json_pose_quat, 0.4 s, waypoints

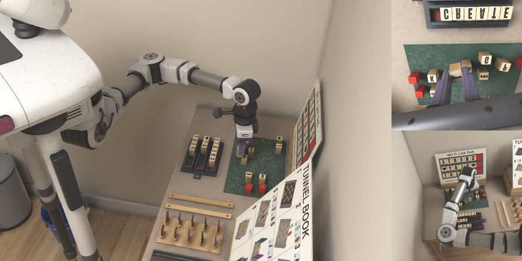R 668 -196 88, 0 0 -100, 63 78 0, 19. Base. Camera -41 -838 966, 48 59 -65, 78 -63 0
{"arm": {"position": [0.668, -0.196, 0.088], "rotation": [0.001, -0.335, -0.942, 0.000], "gripper": 0.019}, "base": [0.000, 0.000, 0.000]}

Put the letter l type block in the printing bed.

{"arm": {"position": [0.638, -0.145, 0.089], "rotation": [0.002, -0.672, -0.740, 0.000], "gripper": 0.012}}
